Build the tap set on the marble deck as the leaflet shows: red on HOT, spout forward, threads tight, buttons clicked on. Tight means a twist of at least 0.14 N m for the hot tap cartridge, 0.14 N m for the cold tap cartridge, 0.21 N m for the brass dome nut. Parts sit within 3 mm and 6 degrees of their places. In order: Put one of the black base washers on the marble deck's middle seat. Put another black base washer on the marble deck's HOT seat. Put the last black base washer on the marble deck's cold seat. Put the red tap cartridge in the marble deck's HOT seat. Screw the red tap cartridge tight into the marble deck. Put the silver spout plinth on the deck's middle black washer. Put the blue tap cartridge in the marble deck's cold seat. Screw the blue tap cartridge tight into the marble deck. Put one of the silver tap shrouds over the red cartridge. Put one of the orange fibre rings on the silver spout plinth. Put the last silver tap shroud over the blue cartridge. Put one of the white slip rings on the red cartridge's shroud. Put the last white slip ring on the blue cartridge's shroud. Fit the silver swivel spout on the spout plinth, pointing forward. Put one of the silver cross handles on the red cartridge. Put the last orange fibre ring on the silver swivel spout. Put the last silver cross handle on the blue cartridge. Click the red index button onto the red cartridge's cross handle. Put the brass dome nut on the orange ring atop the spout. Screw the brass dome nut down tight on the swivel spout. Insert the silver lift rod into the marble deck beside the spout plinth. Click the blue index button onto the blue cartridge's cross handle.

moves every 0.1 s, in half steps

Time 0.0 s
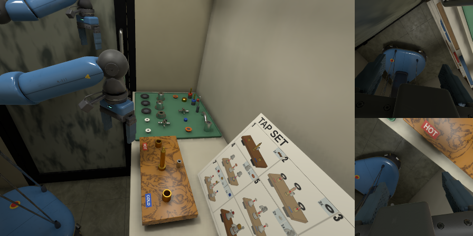C533 R458598362500600500586500449094e381556345 L395559477500600500586500449094e331525435

L500500500500500500472
R497492501503504499500 L489504496505500497500
R497482503503512497500 L469512492513500492500
R494472504506522496500 L446524484518500489500
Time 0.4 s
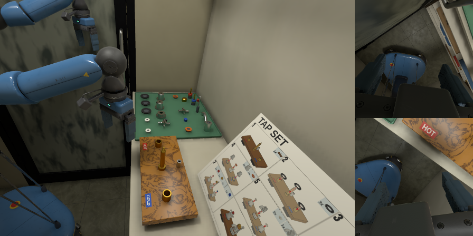C533 R458596363501600501584500445094e381556345 L392561476503600505586500449094e327530432

R491464508508528496500 L428530476520500490500
R489464507508530494500 L416532472518500491500
R489472507507532492500 L415534472513500494500
R493482508507532492500 L415538472
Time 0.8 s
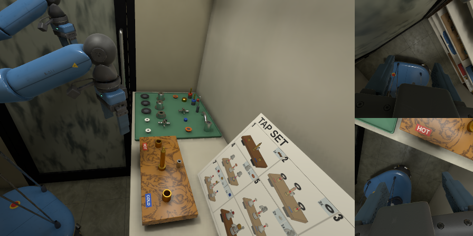C533 R455589364507600506569500427094e378557345 L375568470511598518586500449066e309547421

R495490509507532492500 L415538470500498500500
R494496506507532492500 L415538470
R494498506507532492500 L413538469
R494500506505532491500 L411538469
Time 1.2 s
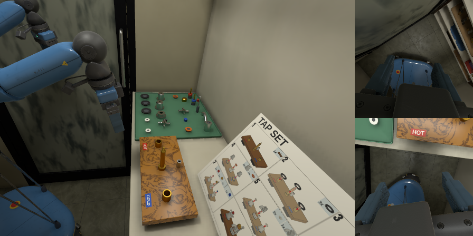C533 R454588366516598508546500411094e372557343 L353577463511598518586500450066e291555411

R492500506503530491500 L414536467
R492498504503526491500 L413536469502500501500
R497498503504520493500 L415536470505498497500
R497500501503512497500 L417536470508498496500
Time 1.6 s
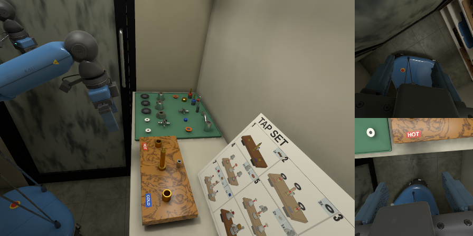C533 R453588367523597507529500404094e367558342 L334585456512597521587499450066e273558397

L419534471508500496500
R500500500 L430528477508500496500
L447522482
L470514490504500499500
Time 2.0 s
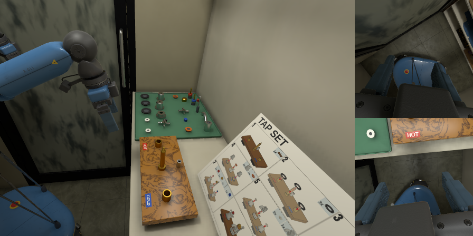C533 R453587367524597507528500404094e367558342 L320591451515596525587500450066e258555382

L491506497
hold
hold
hold
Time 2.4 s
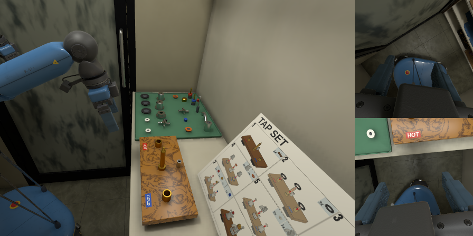C533 R453588367524597507528500404094e367558342 L320591451515595526587500450066e256555380

B502499496
B507495485
B513491470
L506500502 B519486457
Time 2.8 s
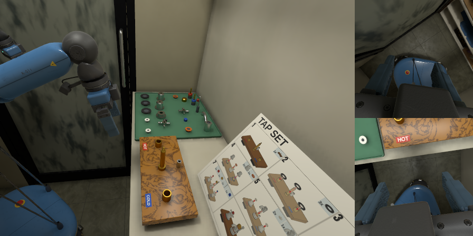C533 R456587361524597506524500403094e369558341 L326591452517595525584500446066e261555384

B525482446
B529479437
B530478431
B530477429
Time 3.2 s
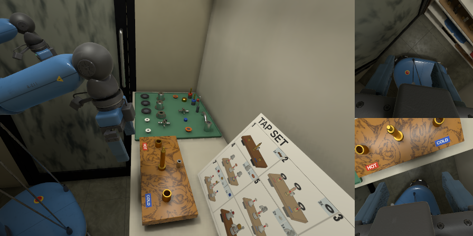C533 R472588336525597501502500400094e380558335 L365592452521595521571500429066e282555398

B530478431
B528479435
B524482443
B520485454
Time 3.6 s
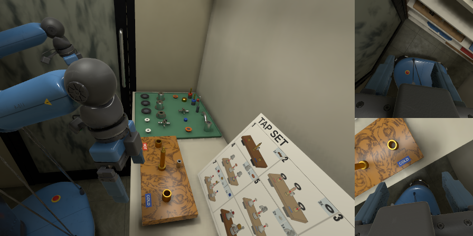C533 R479588313524597497485500401094e390558327 L394591445524595517558500418066e306555408

B515490467
B508495481
B503499491
B506500489
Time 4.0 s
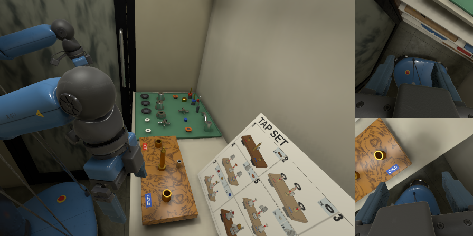C533 R480588303524597495478501402094e393558323 L405591441525595516551500414066e315555410

B513501477
B521501463
B527500452
B533499443
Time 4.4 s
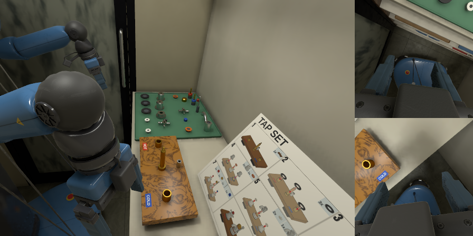C533 R480587292524597492466500406094e395558323 L423591439528595512540500408066e327555418

B536500436
B537500433
B536500432
B535500435
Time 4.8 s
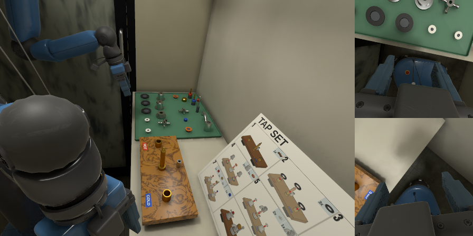C533 R479588276521597488449500414094e402558321 L449591431529595507523500403066e354555428

B532500440
B528500448
B523500458
B516500471
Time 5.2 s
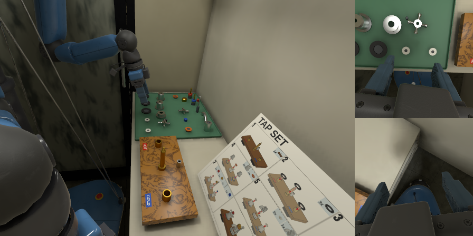C533 R475588262519597485436500423094e406558319 L470592419530596502507500400066e376555432

B508500485
hold
hold
hold
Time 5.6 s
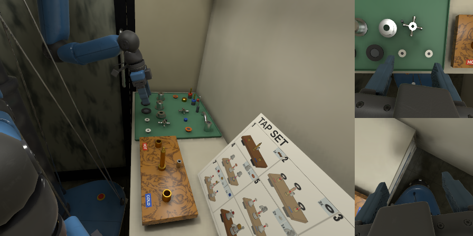C533 R473587259519597484434501425094e406558319 L473591417530595501504500400066e380555432

hold
hold
hold
hold
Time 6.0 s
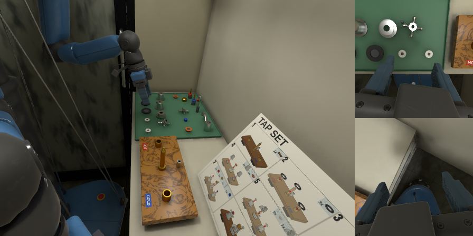C533 R474588259519597484434500425094e406558319 L473591417530595501504500400066e379555432

hold
hold
R498504501 L498504501
R500518500e500518500 L500518500e500518500
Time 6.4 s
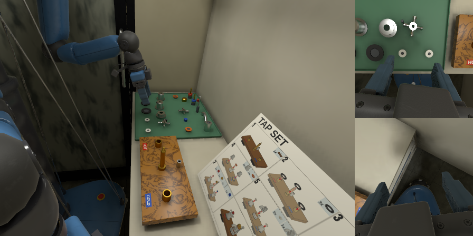C533 R473588259519597484434500425094e406558319 L473592417530595501504500400066e379555432

R502534499e500536500 L502534499e500536500
R502540499e500542500 L502540499e500544500
R500536500e502540499 L500536500e502540499
R500526500e502530499 L500526500e500530500
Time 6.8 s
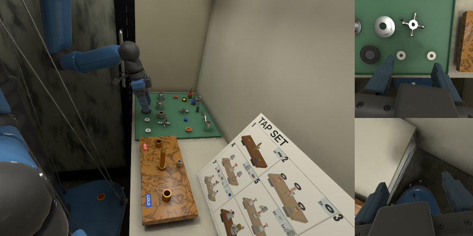C533 R473597259519597484434500425094e406566319 L473601417530595501504500400066e379563432

hold
hold
hold
hold
hold
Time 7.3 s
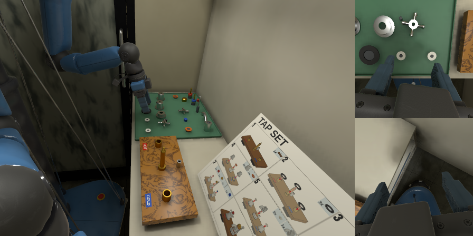C533 R473597259519597484434500425094e406567319 L473601417530595501504500400066e379564432

L497496518500496497500
L492498538501492492500
L489520559501488486500
L487542578500484482500
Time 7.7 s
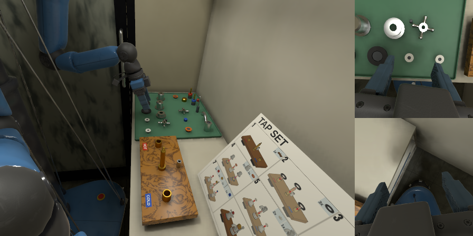C533 R474598259519597484434500425094e406567319 L472603425535594504510500400066e373563430

L484552585502482480500
L483554581505482481500
R500500500 L488546564506486485500
L493534542502490490500
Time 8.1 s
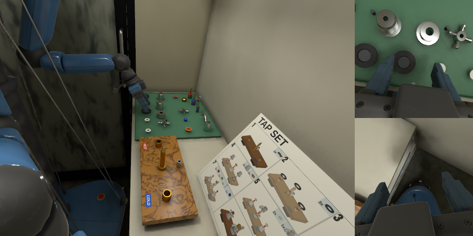C533 R473597259519597484434500425094e406567319 L469614441546588510522500402066e363558420

L497520521
L498506507502498499500
hold
hold
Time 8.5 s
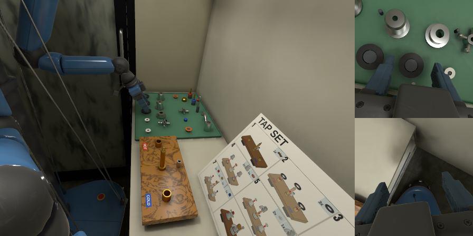C533 R473598259519597484434500425094e406567319 L468616444548587512524500403066e363558417

E502500
E517502
E544506
E578511
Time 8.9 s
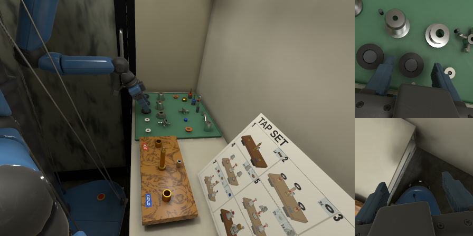C533 R473598259519597484434500425094e406567319 L468616444548587512524500403066e363558418

E608516
L500500500 E627519
E634519
E626518
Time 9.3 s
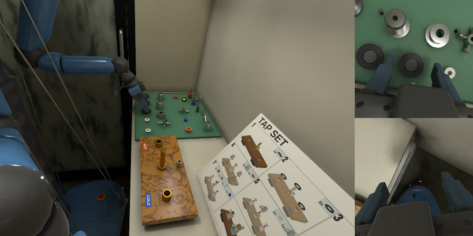C533 R473598259519597484434500425094e406567319 L468616444548587512524500403066e363558418

E604515
L500500500 E571510
hold
hold
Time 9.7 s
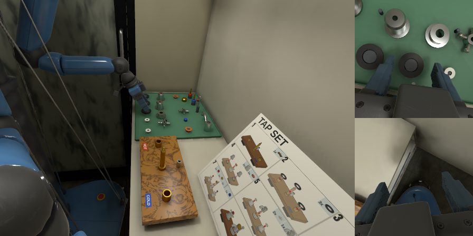C533 R473598259519597484434500425094e406567319 L468616444548587512524500403066e363558418

hold
hold
hold
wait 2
L503514503500502500500
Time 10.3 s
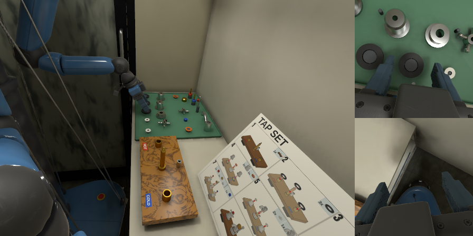C533 R473598259519597484434500425094e406567319 L468616444548587512524500403066e363558418

L507528506
L505532506
L501530502500500500477
L500518500
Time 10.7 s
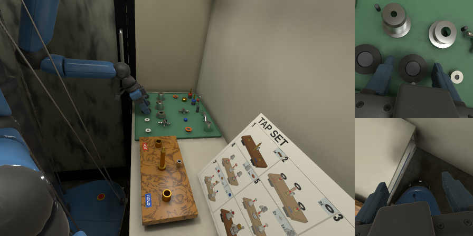C533 R473598259519597484434500425094e406567319 L469623445548587512523500403066e365559417

L500504500
L500498500501498498500
hold
hold
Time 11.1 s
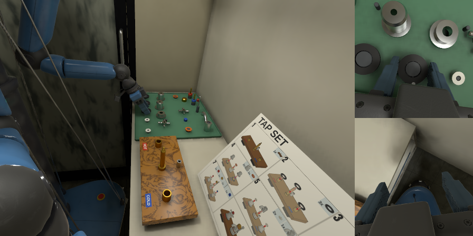C533 R473598259519597484434500425094e406567319 L469624445549587512524500403051e365559417

hold
L500498500
L500494500500500500490
L501474498
L503454490499502502500
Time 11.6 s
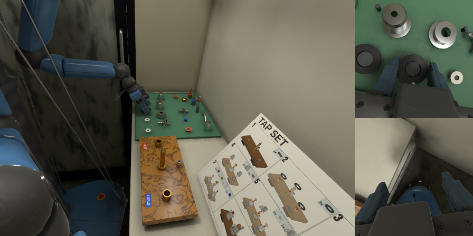C533 R473598259519597484434500425094e406567319 L469621445549586512524500403050e364559417

L510444467499508502500
L517444440500514500500
L524456419500520500500
L527468408500524500500
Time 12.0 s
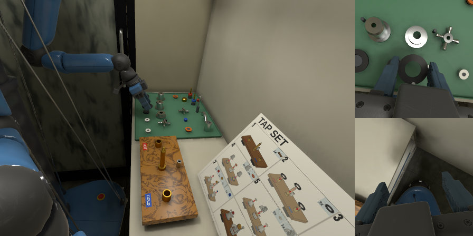C533 R473598259519597484434500425094e406567319 L472611435549587509517500401050e364559427

L528474404498524499500
L529474402498522499500
L529474400498524499500
L527474400500524500500
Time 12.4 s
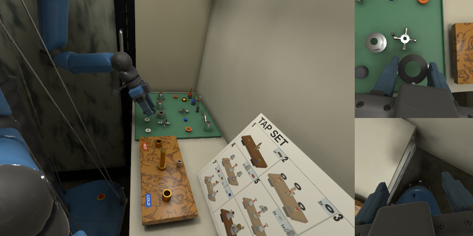C533 R473598259519597484434500425094e406567319 L479604411550586499497500400050e374562437

L527474402499524502500
L529474402498524501500
L529474402498524499500
L527474402500524500500
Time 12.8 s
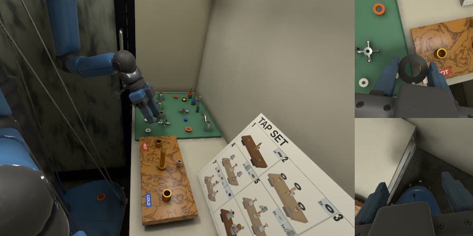C533 R473598259519597484434500425094e406567319 L485598389549586490479500402050e389566435

L526474403499522502500
L526474403499522502500
L526474403500524500500
L526472403498524499500
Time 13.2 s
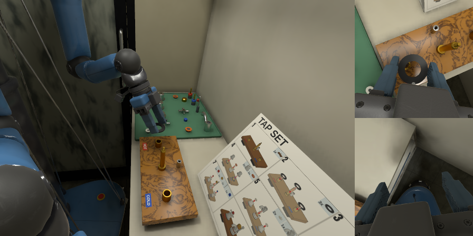C533 R473598259519597484434500425094e406567319 L491592368546587482462501407050e404567425

L526472405498522499500
L523476413500522500500
L517492434500516500500
L510508459498510499500
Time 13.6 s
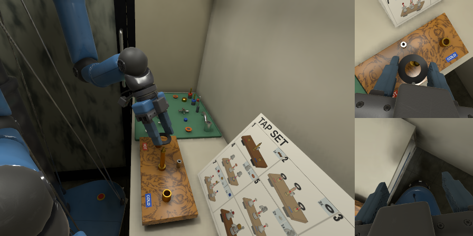C533 R473598259519597484434500425094e406567319 L496588349543587475449501414050e416565415

L503508482
L501502496
hold
hold
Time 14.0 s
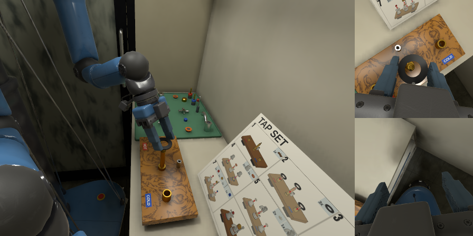C533 R473598259519597484434500425094e406567319 L496589347543587474447500415050e416565414

L501520502
L503542503
L503552503
L499556502
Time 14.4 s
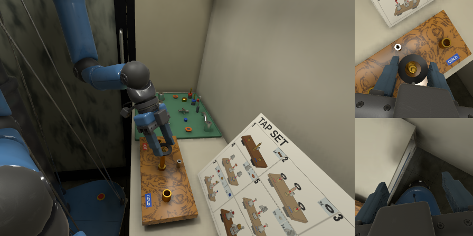C533 R473598259519597484434500425094e406567319 L497597347543587474447500415050e415566415

L498560501
L498560499
L500554500
L500546500
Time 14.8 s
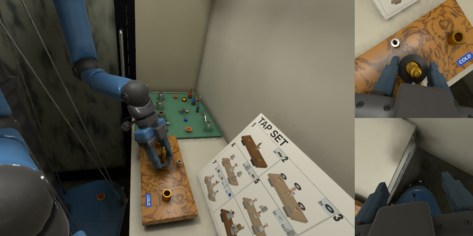C533 R473598259519597484434500425094e406567319 L497610347543587474447500415050e413566417

L500534500
L499524502500500500513
L498512501
hold
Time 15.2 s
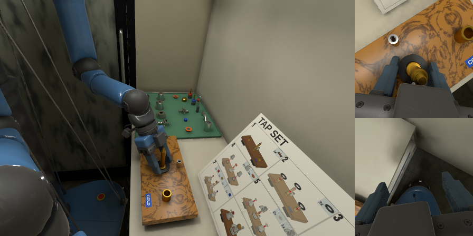C533 R473598259519597484434500425094e406567319 L497616347543587474447500415051e413566417

L500500500
hold
hold
L500476500
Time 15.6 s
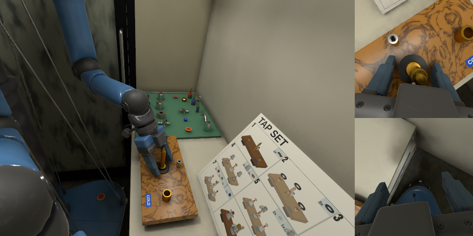C533 R473598259519597484434500425094e406567319 L497615347542587474447500415063e413566417

L496452505
L483446524503494503500
L465454548504488507503
L451474567504482509500
